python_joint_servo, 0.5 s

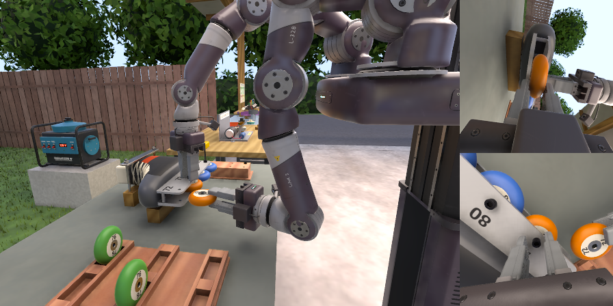R joints -27 58 24 63 0 34 -32, 488 31 121, 0 0 -100, -86 52 0, 27. L joints -8 74 84 40 -12 -109 86, 395 101 90, 95 -32 0, 0 0 100, 23. Torso joints 873. Base. Camera 226 653 353, 22 -94 -25, -98 -22 -2
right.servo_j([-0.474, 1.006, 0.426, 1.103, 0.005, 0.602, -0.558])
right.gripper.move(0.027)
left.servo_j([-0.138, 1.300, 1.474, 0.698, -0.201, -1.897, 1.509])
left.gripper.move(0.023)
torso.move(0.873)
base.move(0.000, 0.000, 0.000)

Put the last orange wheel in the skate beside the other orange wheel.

right.servo_j([-0.474, 1.008, 0.427, 1.098, 0.002, 0.609, -1.758])
left.servo_j([-0.113, 1.293, 1.438, 0.691, -0.224, -1.848, 1.512])
left.gripper.move(0.000)
